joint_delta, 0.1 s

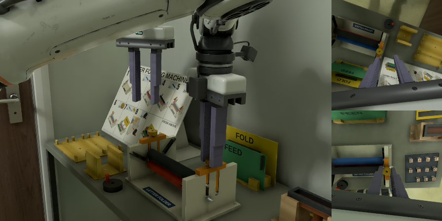R joints 113 38 -119 85 -70 78 -117, 524 -238 867, 0 0 -100, -37 -93 0, 21. L joints 108 -8 -108 37 117 -93 57, 573 -8 941, 0 0 -100, -25 97 0, 39. Torso joints 263. Base. Camera -12 -613 1140, 71 65 -27, 68 -74 0

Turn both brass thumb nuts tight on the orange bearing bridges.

R500500500500500500500492 L489462505463496499537500 B500500500
